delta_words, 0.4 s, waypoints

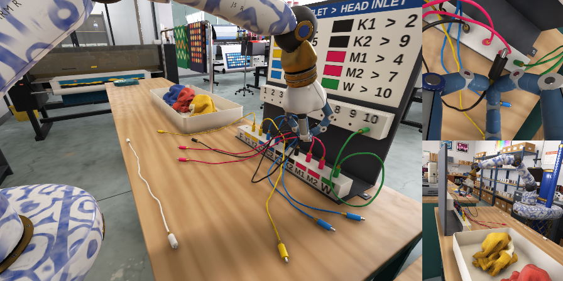R 236 220 462, 33 93 14, 50 -5 -86, 2, tips 0 -13 132, 10 5 131, -1 2 132. Base. Camera 1190, -1 44 90, 100 3 0

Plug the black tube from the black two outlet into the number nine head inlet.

R right 67 down 14 away 16 tipaway 10 cw 17 tipright 8 close 2t500506496i495498497m507494494 B500500500
